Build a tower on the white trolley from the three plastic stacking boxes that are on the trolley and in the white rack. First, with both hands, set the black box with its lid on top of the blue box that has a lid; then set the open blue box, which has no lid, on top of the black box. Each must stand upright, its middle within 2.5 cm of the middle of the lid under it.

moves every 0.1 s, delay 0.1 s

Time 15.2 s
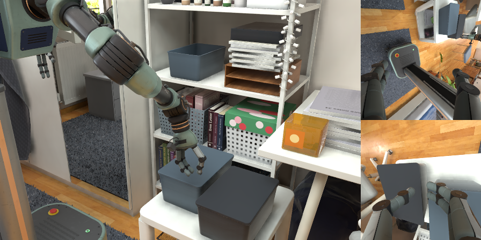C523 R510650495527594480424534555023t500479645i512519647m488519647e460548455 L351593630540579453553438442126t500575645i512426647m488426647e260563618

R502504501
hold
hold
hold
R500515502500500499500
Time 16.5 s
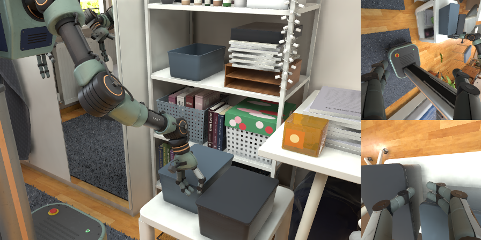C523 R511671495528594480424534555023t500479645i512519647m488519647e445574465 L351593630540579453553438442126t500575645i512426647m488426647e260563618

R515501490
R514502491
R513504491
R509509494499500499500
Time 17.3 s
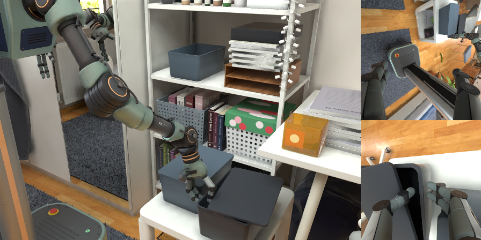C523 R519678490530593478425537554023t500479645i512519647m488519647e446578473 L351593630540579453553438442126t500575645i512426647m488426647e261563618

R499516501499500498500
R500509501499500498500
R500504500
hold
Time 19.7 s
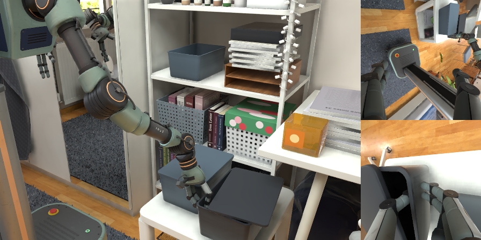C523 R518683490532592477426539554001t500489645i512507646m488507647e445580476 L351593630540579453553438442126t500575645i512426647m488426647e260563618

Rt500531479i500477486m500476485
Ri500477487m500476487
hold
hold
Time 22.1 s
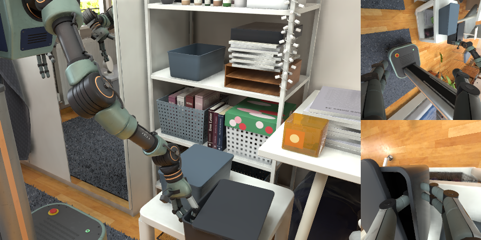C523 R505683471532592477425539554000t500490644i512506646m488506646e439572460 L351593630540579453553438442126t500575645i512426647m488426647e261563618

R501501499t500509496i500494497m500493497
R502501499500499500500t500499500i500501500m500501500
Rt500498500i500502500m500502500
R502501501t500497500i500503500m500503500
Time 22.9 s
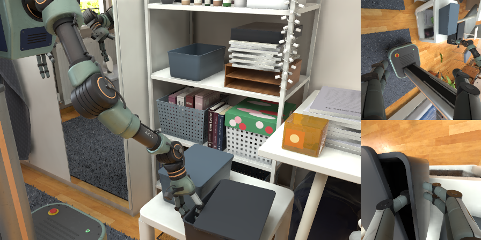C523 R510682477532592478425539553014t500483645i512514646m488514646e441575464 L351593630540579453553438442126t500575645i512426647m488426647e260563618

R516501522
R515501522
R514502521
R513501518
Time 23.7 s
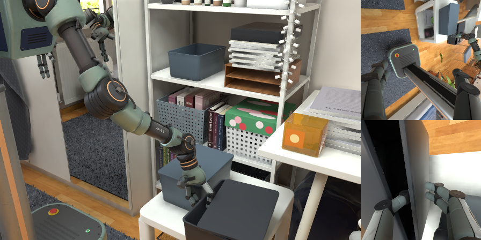C523 R518682489532592477425539553017t500482645i512516646m488516646e445580475 L351593630540579453553438442126t500575645i512426647m488426647e260563618

hold
hold
Rt500503500i500497500m500497500
Rt500504500m500496500
Ri500496500m500496500
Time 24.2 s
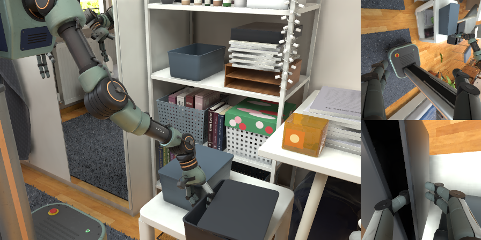C523 R519682489532592477425540553016t500483645i512515646m488516646e445580476 L351593630540579453553438442126t500575645i512426647m488426647e260563618

Rt500504500i500496500m500496500
Rt500504500i500496500m500496500
Rt500504500i500496500m500496500
Rt500499500i500496500m500496500
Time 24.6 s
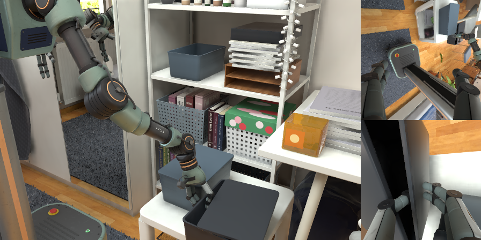C523 R519682489532592477425540553005t500488645i512510646m488510646e445580476 L351593630540579453553438442126t500575645i512426647m488426647e260563618

Ri500496500m500495500
Rt500506498i500497499m500496499
Rt500520490i500489494m500488493
Rt500531482i500480489m500480488
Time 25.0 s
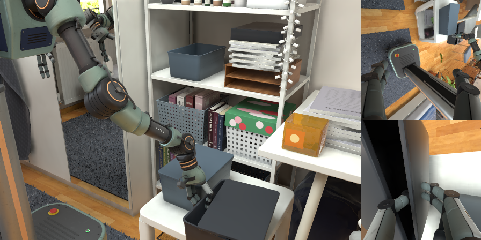C523 R518682489532592477425539553003t500487645i512508646m488508647e445580476 L351593630540579453553438442126t500575645i512426647m488426647e260563618

Rt500531479i500478487m500477486
Rt500530480
Rm500477487
Ri500478488
hold
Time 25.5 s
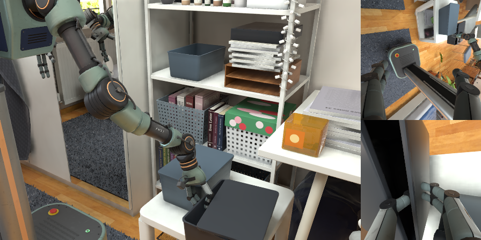C523 R518683489532592478425539553000t500491644i512507645m488507645e445580476 L351593630540579453553438442126t500575645i512426647m488426647e260563618

hold
R495501497499504499500
R487501495499508499500
R480501493499512499500
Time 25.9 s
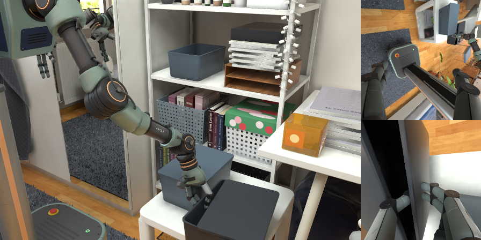C523 R517683489531592476427540556000t500491644i512507645m488507645e444580474 L351593630540579453553438442126t500575645i512426647m488426647e260563618

R477501492498515499500 L500502500
R475501493498516499500 L501506504499499498500
R474501494499517500500 L503512509498499496500
R474501496499517500500 L504516512498498495500
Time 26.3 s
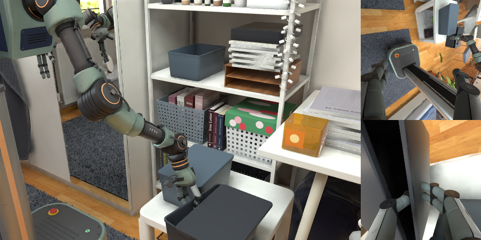C523 R506682486526591468441541570000t500491644i512507645m488507645e440580471 L352594631541577452552437443126t500575645i512426647m488426647e262565616

R474502499498518499500 L504517513498498495500
R474502501498518500500 L504519512497498494500
R473502504498517500500 L504522511497498493500
R471501508499517500500 L505524510497497493500
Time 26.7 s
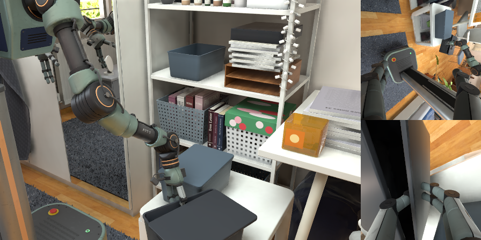C523 R496683486517591462459542581000t500491644i512507645m488507645e437582471 L354600635548572450549431446126t500575645i512426647m488426647e265570614

R470501511499517500500 L505526509497497494500
R471501515498517500500 L505529507497498493500
R472501519498516500500 L505531505496498493500
R472501521499516500500 L506533501496497493500
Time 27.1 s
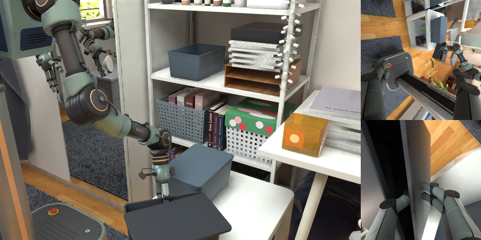C523 R481683492506590457484543589000t500491644i512507645m488507645e431586475 L357613639558562447542422453126t500575645i512426647m488426647e273579608

R473501522499515500500 L507534498496497493500
R474501525499515500500 L508537493496498492500
R476501528499516500500 L510538490496498492500
R479501528499516500500 L511537486495498493500
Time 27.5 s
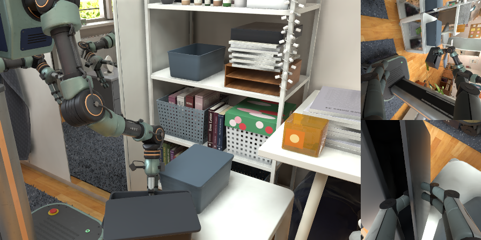C523 R470683503496590457505544590000t500491644i512507645m488507645e426590481 L360627637566551445534414461126t500575645i512426647m488426647e281586602

R481501529499516501500 L512538481495498493500
R484501530499517501500 L513538476495499493500
R487501529499517500500 L515536473495499493500
R491501527500517500500 L517533469495499493500
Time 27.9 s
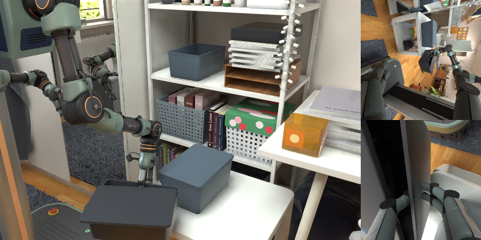C523 R462683516485590459527544586000t500491644i512507645m488507645e425593490 L366643628572539443525408469126t500575645i512426647m488426647e292592596

R494501526500517501500 L518531465495499493500
R496501525499518501500 L519529461495500493500
R497501523499517501500 L519525460495500493500
R497501522500517500500 L520522457495500493500
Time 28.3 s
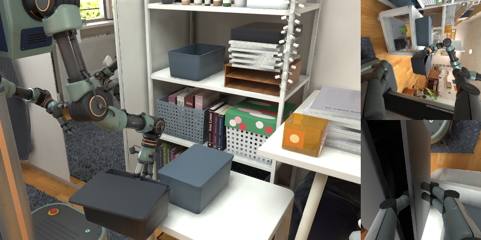C523 R460683526476590463546544577000t500491644i512507645m488507645e427594497 L373654614576527441516404476126t500575645i512426647m488426647e299595591

R498500520500517500500 L520519456495501494500
R498500519500518501500 L521516455495501494500
R498501517499517501500 L521513456496501493500
R498501516499517501500 L519510456496501494500
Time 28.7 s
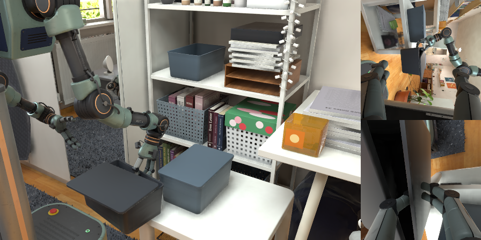C523 R459683536466590472566544561000t500491644i512507645m488507645e431594503 L382662592578513439505401485126t500575645i512426647m488426647e311597583

R497501514500517501500 L518507458496501494500
R496500513500517501500 L517505459496501494500
R496500510500515501500 L517502462496501495500
R497501508500512500500 L515501465497501496500
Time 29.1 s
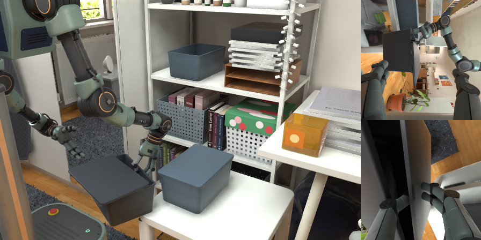C523 R457683542461590480578544545000t500491644i512507645m488507645e432594504 L389663576578503437497400491126t500575645i512426647m488426647e317597579

R498501505500508500500 L512501470497501496500
R498501503500504501500 L507502481498501497500
L503503494
hold
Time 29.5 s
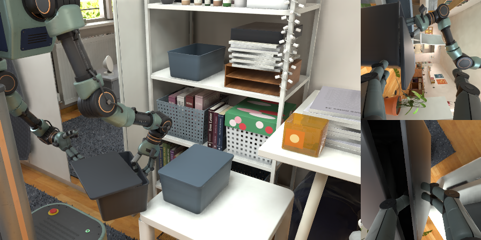C523 R456683544459590485583543534000t500491644i512507645m488507645e432593504 L394662563577496436491401495126t500575645i512426647m488426647e322596575

hold
hold
hold
L500505501
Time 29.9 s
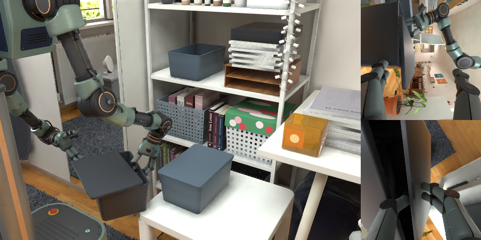C523 R456683544459590485583544534000t500491644i512507645m488507645e432593504 L394662563577496436491401495126t500575645i512426647m488426647e322596575

R499500500m500478488 L500506501
L500506501
hold
hold
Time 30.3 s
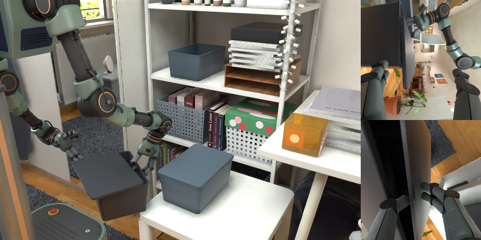C523 R456683544459590485583544534000t500491644i512507645m488507645e432594504 L394662563577496436491401495126t500575645i512426647m488426647e322596577

R500501501 L504504498
R501501501 L508504496
R501502501500501500500 L510503496
R501502501 L510503497
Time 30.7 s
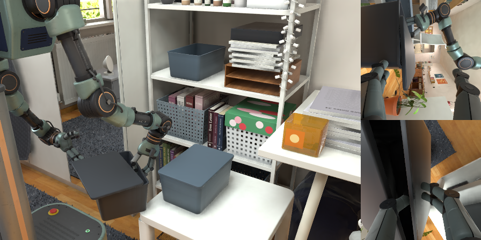C523 R456683545459590485583543534000t500491644i512507645m488507645e432594504 L396662562577496436491400495126t500575645i512426647m488426647e324596576

L509503497
R500499501 L508502497500501499500
R499491502500501501500 L506494503497502497500
R498481504500502502500 L504484510494503495500
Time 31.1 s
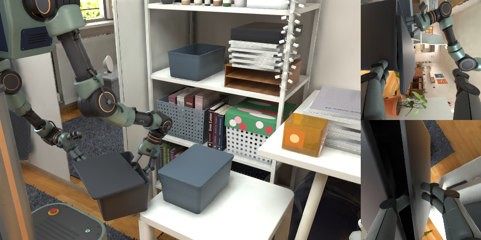C523 R457683545460590486584543534000t500491644i512507645m488507645e432593504 L398662561577497436491400495126t500575645i512425646m488425646e325596576

R497470506500503502500 L503474515493504494500i500502501m500502501
R497463507500504502500 L503466517493505494500i500503501
R497459508500504502500 L503462519491506493500m500503501
R499459509500504502500 L505462522489507492500
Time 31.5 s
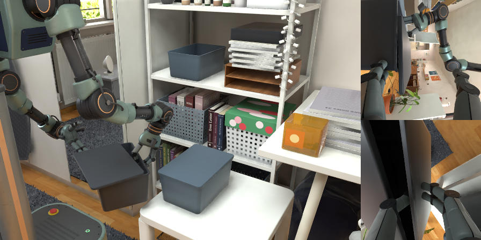C523 R458669547460591488586542530000t500491644i512507645m488508645e433592497 L399649568572486431487401506126t500575645i512425646m488425646e323596575

R504462512500505502500 L511465525490506491500i500503501m500503501
R510465516500505502500 L517468527492504492500
R515468519500505502500 L523470528494503493500i500502501
R519472520500505502500 L527473529495502493500
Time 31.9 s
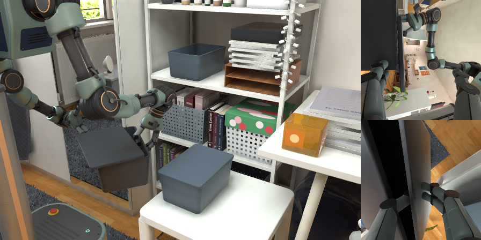C523 R463653552459591490587542524000t500491644i512507645m488508645e439590497 L403634579564473429480404519126t500575645i512426646m488426647e329595582

R522474522500505502500 L530477530495501492500
R523478524500504502500 L530481529495501492500i500501501
R524483528500501502500 L531484526499499494500
R525489531500499502500 L530489522503496496500
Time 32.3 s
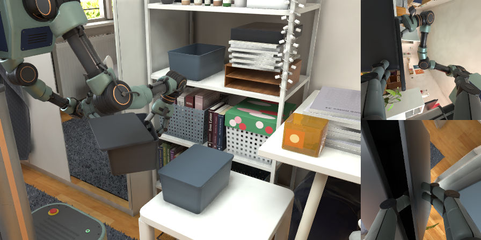C523 R474643561458591493589542519000t500491644i512507645m488508645e448587507 L415624592560464429474407525126t500575645i512427647m488427647e341590597

R526495534500496502500t500529481i500476487 L529495517507494497500m500499500
R526501535500494501500 L528500513509493498500i500499500
R524504535500493501500 L526503510510493499500
R522505533501493501500 L524504509510493499500
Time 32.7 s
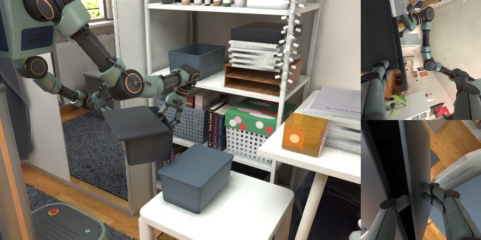C523 R486641572458590490587543523000t500491644i512507645m488508645e454583523 L425622598565471430472405514126t500575646i512427647m488427647e345587601

R514508524501495501500 L519508505509497501500m500499500
R505512513 L514511500509501503500i500501500
R499513506500499500500 L509512497508503504500
R497511503 L506510496506503503500i500502500m500499499
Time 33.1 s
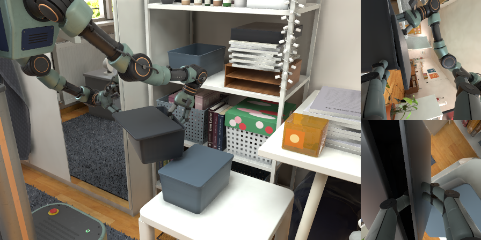C523 R494645581459590487585543529000t500491644i512507645m488508645e459573539 L433626601568485429476403498126t500575646i512425647m488426647e348585602

R497507501 L504506498
L503503499i500503501
L502502499500500498500
L502501499i500504502
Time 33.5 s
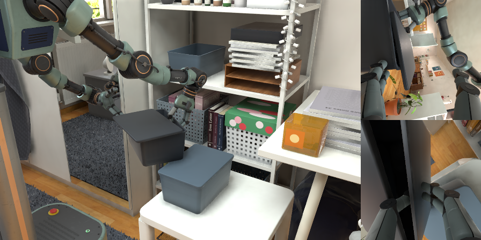C523 R494648582460591487586542530000t500491644i512507645m488508645e459572541 L434628600567492426480402493126t500575645i512424646m488426647e349584603

hold
R497501502500499502500 L501502499i500505502m500498500
R497501502500496502500 L493509497499500500500
R499501503500491501500 L484517495499499501500
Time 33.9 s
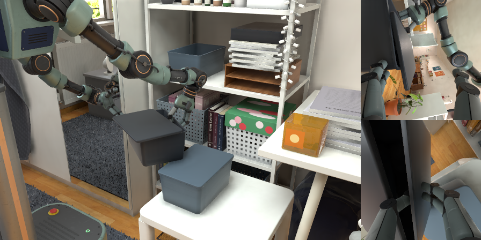C523 R494648582459590487585543531000t500491644i512507645m488507645e460571542 L433629600567492426480402492126t500575645i512425646m488426647e348585602

R501500503500486500500 L474525493499498503500i500502501
R502499504499483501500 L468530493499497504500i500499500m500501500
R501500503499481501500 L462533491499497505500i500498499
R500500503500481500500 L460532490499498505500i500498499m500501500
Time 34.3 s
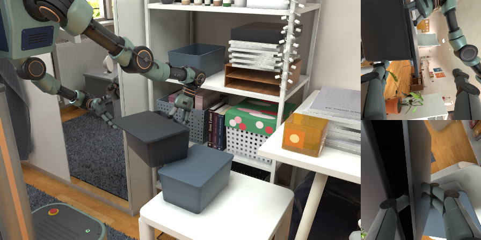C523 R494648583463590478576544548000t500491644i512507645m488507645e460565549 L421639597570495429486401493126t500575645i512428647m488425647e338590597

R500500501499481500500 L458532487499499506500
R499500501499480500500 L458530485500499506500
R498500500500480501500 L459527484500499506500
R497500498499481501500 L460524485500499506500
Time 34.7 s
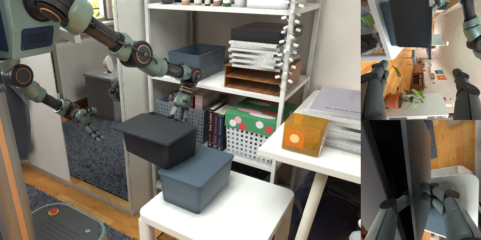C523 R494648583471590468559543568000t500491644i512507645m488507645e457566551 L403652592572501430495400493126t500575645i512426647m488426647e325595590

R497500498499481500500 L466519486499500505500
R496500497499480500500 L472516488499500504500
R496500496499481500500 L483510493
R496500495499481501500
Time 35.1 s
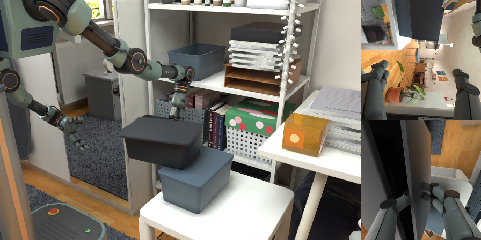C523 R493648582482590460536543582000t500491644i512507645m488507645e451573549 L389659586572506431502400494126t500575645i512426647m488426647e317596585

R496500494500480501500
R497500494500481500500
R497500493499481500500
R498500493499481500500
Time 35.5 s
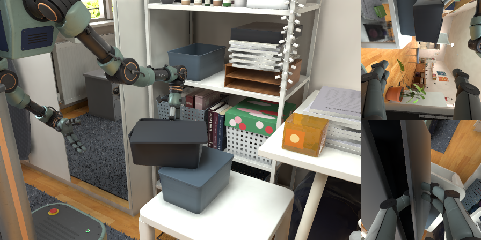C523 R492648579492590458514543589000t500491644i512507645m488507645e446579545 L388659586572506431502400494126t500575645i512426647m488426647e317596585

R499500491499481499500
R499500491499481499500
R500500490499481500500
R501500489500480500500
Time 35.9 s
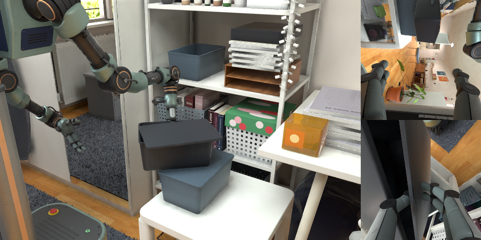C523 R492648575506590458485543589000t500491644i512507645m488507645e438586537 L388659586572506431502400494126t500575645i512426647m488426647e317596585

R502500488500480500500
R503501488499481499500i500476486m500478489
R503501487499481499500
R503500485499481500500
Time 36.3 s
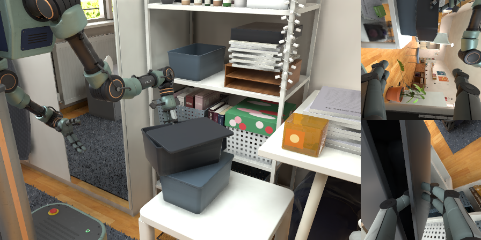C523 R493648571517591461462542582000t500491644i512507645m488507645e434590531 L388659586572506431502400494126t500575645i512426647m488426647e317596585

R505500483499480500500
R506500483500481499500
R505501484500482499500
R505501484499483499500
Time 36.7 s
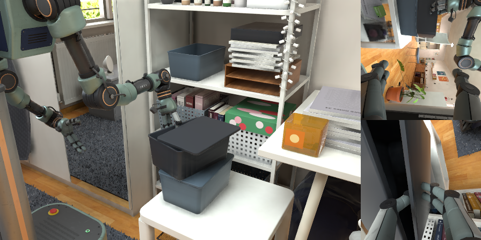C523 R495648564527591468440542568000t500491644i512507645m488507645e431593520 L388659586572506431502400494126t500575645i512426647m488426647e317596585

R505501486499486500500
R504500489500490500500
R502500494500495499500
hold
